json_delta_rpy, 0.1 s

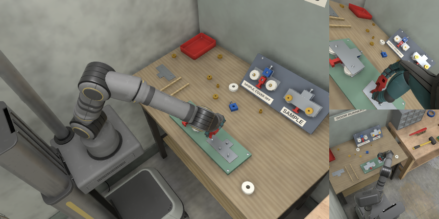R 412 -254 84, -12 10 -99, 98 14 -11, 43, tips 12 10 104, 17 64 105, 3 65 105. Base. Camera 70 -662 891, 25 59 -77, 80 -57 -17

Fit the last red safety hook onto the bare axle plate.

{"arm": {"position": {"x": -3.8, "y": -9.4, "z": -8.0}, "rotation": {"roll": 0.1, "pitch": 0.0, "yaw": -1.4}, "grip": 0.35}}
